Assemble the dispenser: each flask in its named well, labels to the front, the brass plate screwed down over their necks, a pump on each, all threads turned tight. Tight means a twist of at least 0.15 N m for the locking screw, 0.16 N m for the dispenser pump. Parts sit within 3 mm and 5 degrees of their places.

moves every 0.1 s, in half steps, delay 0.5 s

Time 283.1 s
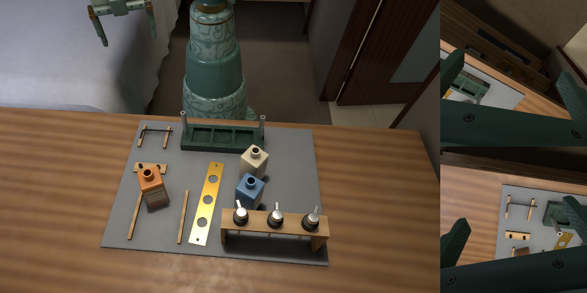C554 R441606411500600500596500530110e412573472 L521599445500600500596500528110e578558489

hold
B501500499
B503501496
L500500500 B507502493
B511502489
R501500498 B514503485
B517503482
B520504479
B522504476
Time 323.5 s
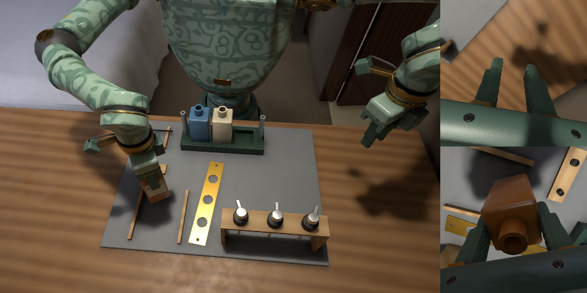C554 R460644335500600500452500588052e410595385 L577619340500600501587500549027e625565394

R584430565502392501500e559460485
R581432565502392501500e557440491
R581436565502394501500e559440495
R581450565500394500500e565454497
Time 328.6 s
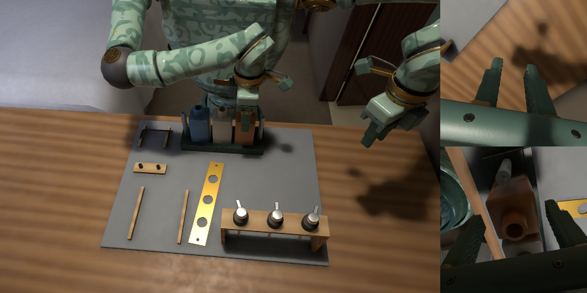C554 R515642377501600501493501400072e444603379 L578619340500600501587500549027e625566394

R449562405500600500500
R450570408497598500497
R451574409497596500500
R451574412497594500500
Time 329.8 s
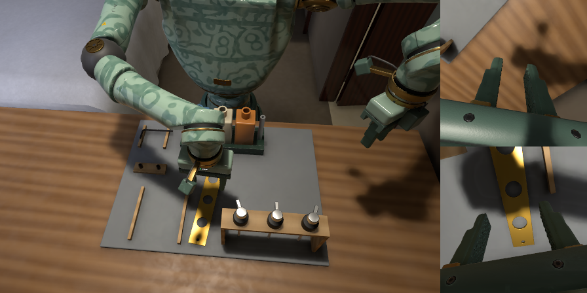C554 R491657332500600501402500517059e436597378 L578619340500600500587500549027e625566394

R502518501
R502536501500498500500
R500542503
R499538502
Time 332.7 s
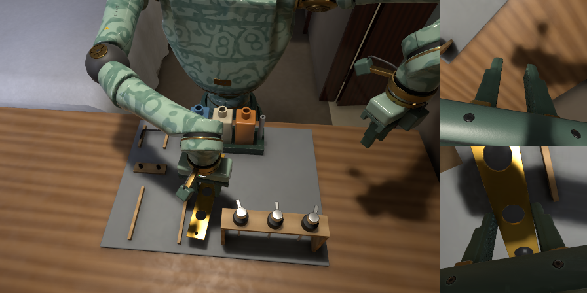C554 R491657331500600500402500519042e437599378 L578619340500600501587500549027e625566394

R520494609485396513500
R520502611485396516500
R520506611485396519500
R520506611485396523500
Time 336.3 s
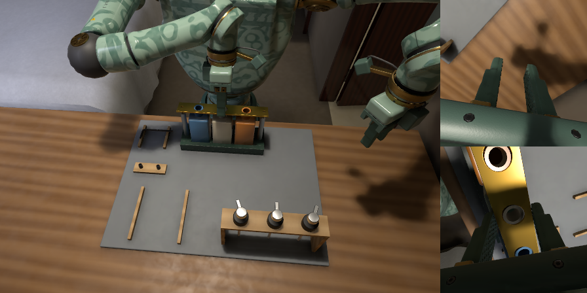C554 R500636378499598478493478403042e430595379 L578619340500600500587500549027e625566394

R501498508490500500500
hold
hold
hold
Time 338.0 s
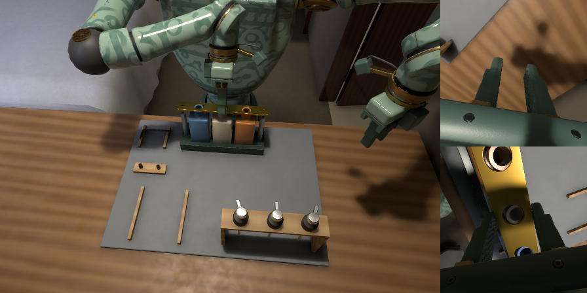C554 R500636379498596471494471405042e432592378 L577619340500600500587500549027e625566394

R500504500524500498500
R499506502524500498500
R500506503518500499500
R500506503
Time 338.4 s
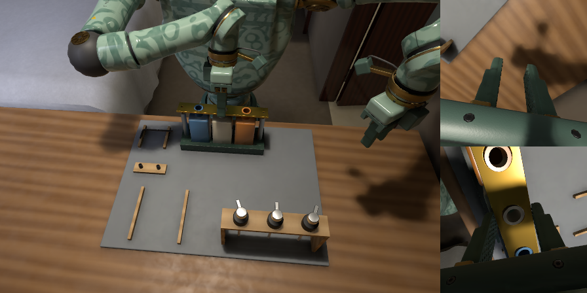C554 R500637378498598478493478403042e431594379 L578619340500600500587500549027e625566394

R500506503
R500508503500500500500
R499508502
R499510502
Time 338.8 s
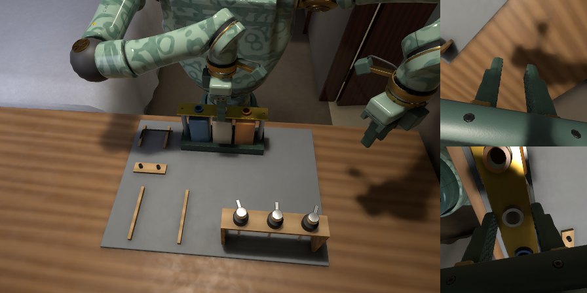C554 R500638378500600500493500400042e430598379 L578619340500600500587500549027e625566394

R499508502
R499498502500500500500
hold
hold
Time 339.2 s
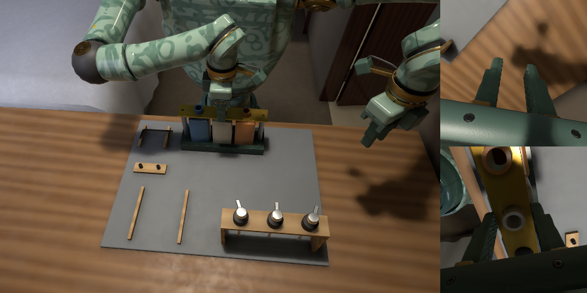C554 R500640378500600502493501400042e430600379 L578619340500600500587500549027e625566394

hold
hold
hold
R500498500500500500513
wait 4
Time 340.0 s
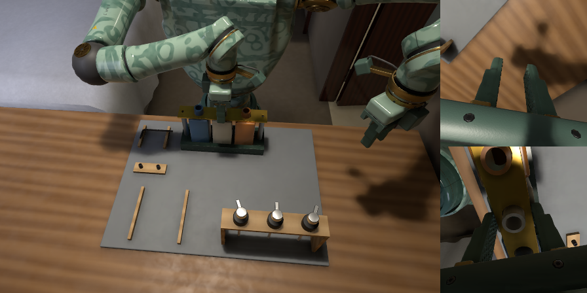C554 R499641378500600502493502400042e429601380 L578619340500600501587500549027e625566394

R500488503
R500472503500500500496
R496444499
R489418494500502500478
R462428481500506500500
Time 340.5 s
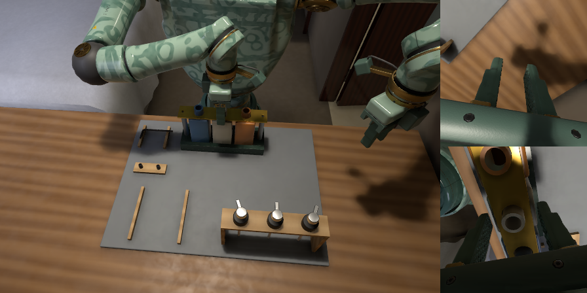C554 R499641378500600502493502400055e430601380 L578619340500600500587500549027e625566394

R428468462500510500500
R409516450500510500500
R409554450500510500500
R417572454499510502500e437578532
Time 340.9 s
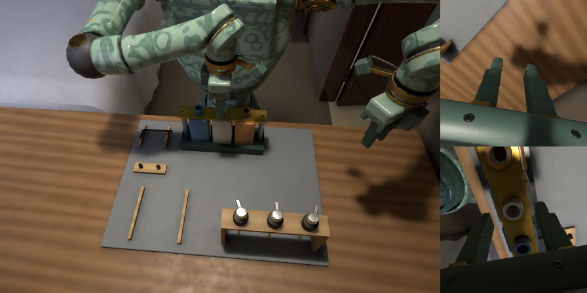C554 R499632378500600502493502400036e429595379 L578619340500600501587500549027e625566394

R420578456499510502500
R420578456499510502500
R417578457499510502500
R425580460499510502500
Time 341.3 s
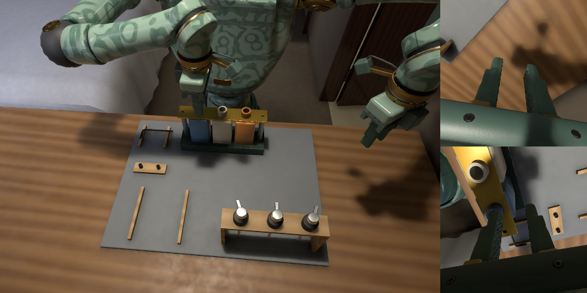C554 R484629370501600501486501401029e418589382 L577619340500600500587500549027e625566394

R439582468499508502500
R460572480
R482556491
R497532498
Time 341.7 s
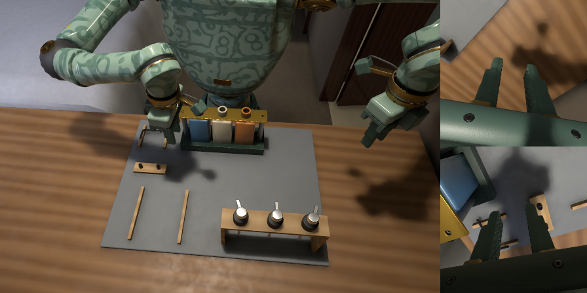C554 R467645360500600501479501402029e406605389 L578619340500600500587500549027e625566394

R502512501498500499500
hold
hold
R502502501
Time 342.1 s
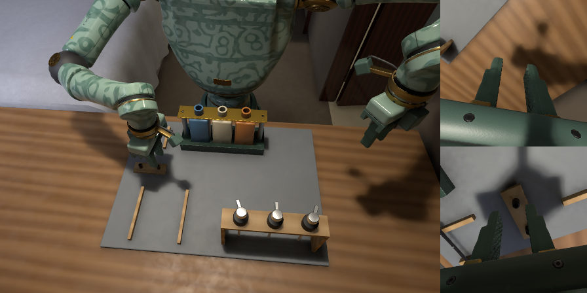C554 R456661354500600501475501403029e401619397 L577619340500600500587500549027e625566394

R500510500
R500520500500498500500e508520506
R500518500e508520506
R500512500
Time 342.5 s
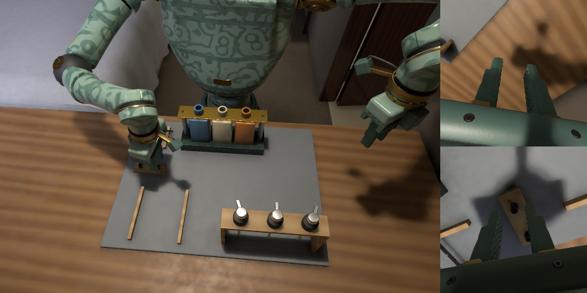C554 R456664354500600500475500403029e402622399 L577619340500600500587500549027e625566394

hold
hold
hold
R500498500499500502471
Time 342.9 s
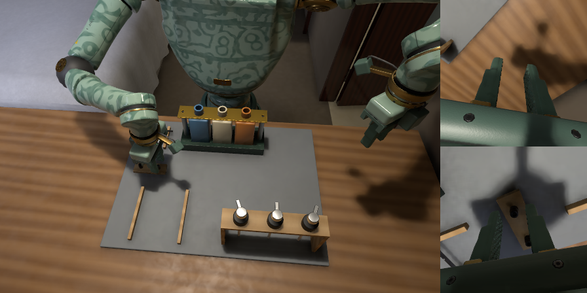C554 R456667354500600501475501403029e403624400 L577619340500600501587500549027e625566394

hold
R502500501500500500500
hold
hold
hold
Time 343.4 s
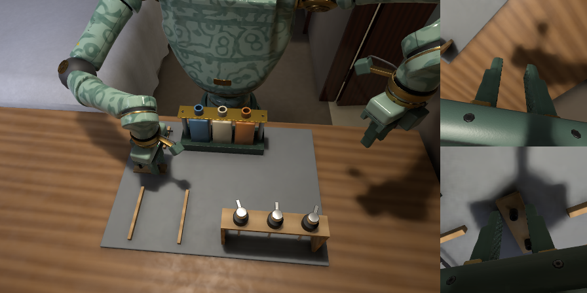C554 R456668354500600500475500403029e403626400 L578619340500600500587500549027e625566394

R502480501
R508460503500498500500
R533440513500492500500
R563430520500486500500
R585426527500482500500
R597428532500480500500
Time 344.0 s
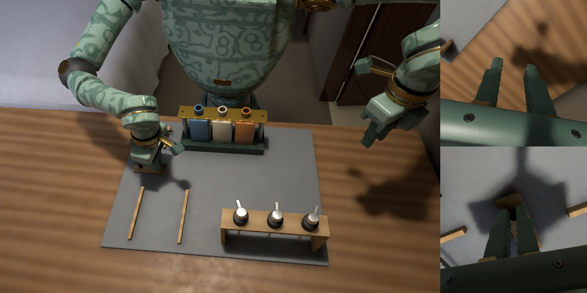C554 R456668354500600500475500403009e403626400 L577619340500600500587500549027e625566394

R600430534500480500500
R600430534501478498500
R600432534501478498500
R598432533500478500500e586444467
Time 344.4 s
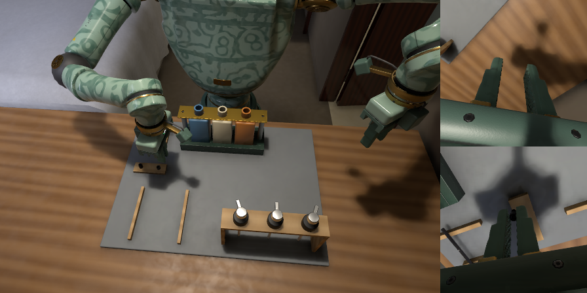C554 R463657356500600500481500402009e405618394 L577619340500600500587500549027e625566394

R600434534500478500500
R602438535501478498500
R608454537501478498500
R609476536500476500500
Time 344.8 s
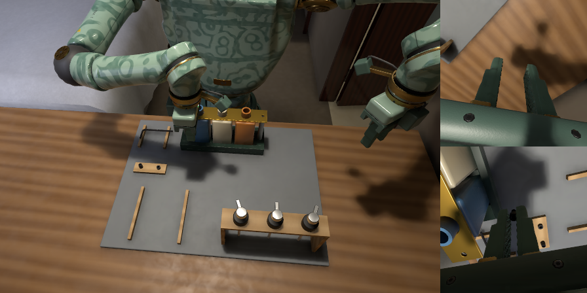C554 R483642363500600500496500400009e417604384 L578619340500600501587500549027e625566394

R597516532498480499500
R575550525498484499500
R540558513
R512546504
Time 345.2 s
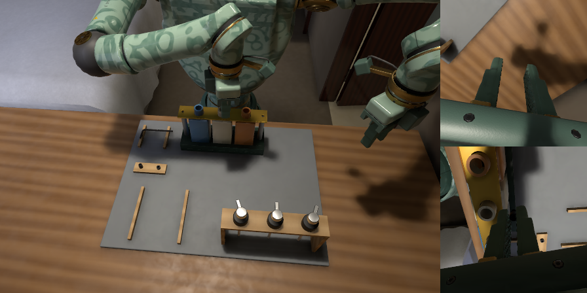C554 R504628369499600500512501401009e436592378 L578619340500600500587500549027e625566394

R500526500
Re500518503
R499500502500498500500
hold
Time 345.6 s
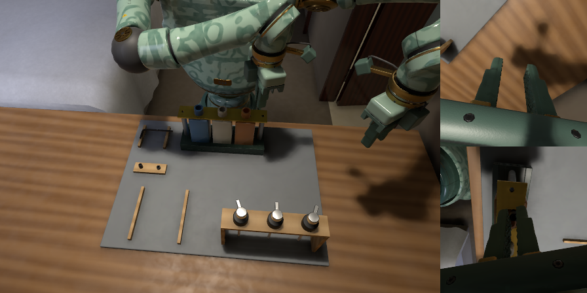C554 R524630375499600500526501404009e456593379 L578619340500600501587500549027e625566394

hold
R500500500
hold
hold
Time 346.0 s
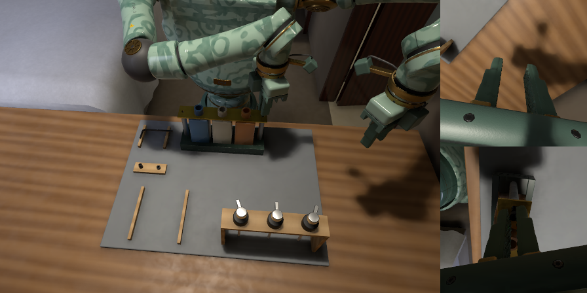C554 R526636376500600500527500404009e457599380 L577619340500600500587500549027e625566394

R503500500
R503502500
R501506498
R500508500
R499510502
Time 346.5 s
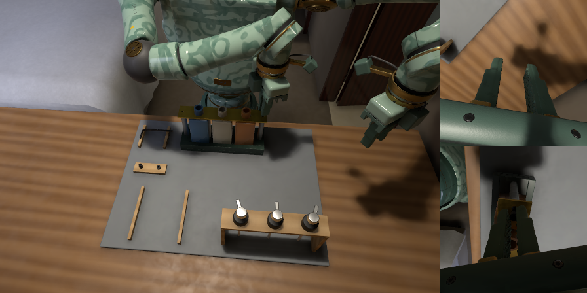C554 R526636376500600500528500404009e457600380 L578619340500600500587500549027e625566394

R499510502
R500508500
R500506500
R500498500
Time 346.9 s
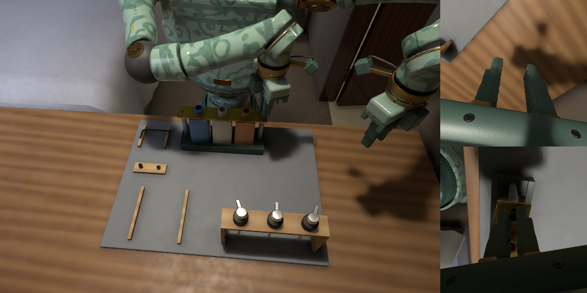C554 R527637375500600500528500404009e458600380 L578619340500600500587500549027e625566394

hold
hold
hold
hold
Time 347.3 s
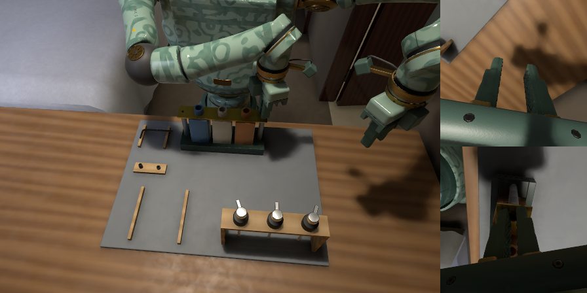C554 R527639376500600500528500404009e458602380 L577619340500600500587500549027e625566394

hold
R500498500498540499500
R500498500498578499500
R500498500498594499500
R500498500498592499500
R500498500498576499500
R500498500498556499519e497484498
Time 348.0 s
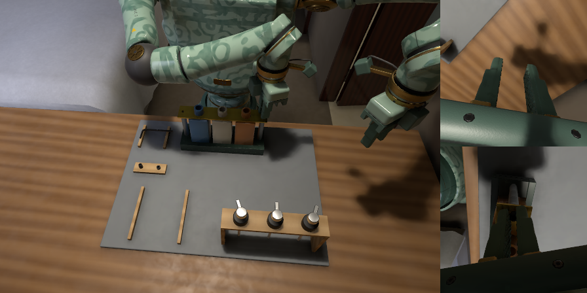C554 R527639376500600500528501404009e458602380 L578619340500600500587500549027e625566394

R500498500500530500500
R499498502500510500500
hold
R499496502
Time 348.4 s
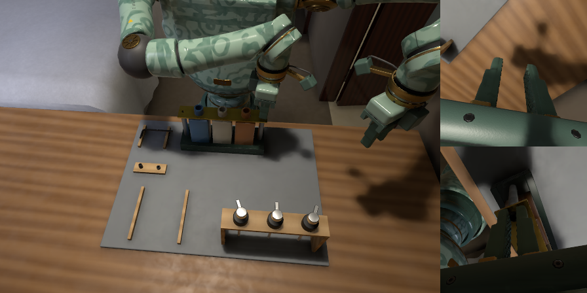C554 R527639376500600500475500403009e456594379 L577619340500600500587500549027e625566394

R499478502
R493456500
R463440492500496500500
R429438484500494500500 L498498503
